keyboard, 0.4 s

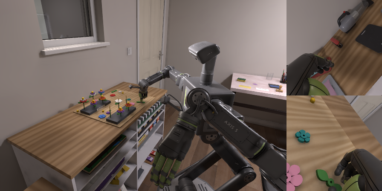R -12 618 1304, 0 100 0, -4 0 100, 12, tips 17 27 106, 17 66 108, 6 43 74, -10 40 66, -21 39 59. L 77 400 381, 0 100 0, 70 0 71, 96, tips 15 12 123, 21 -106 124, 4 -106 125, -13 -107 122, -28 -104 102. Base. Camera 637, 0 40 92, 100 -1 0

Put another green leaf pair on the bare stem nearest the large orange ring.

R> f14
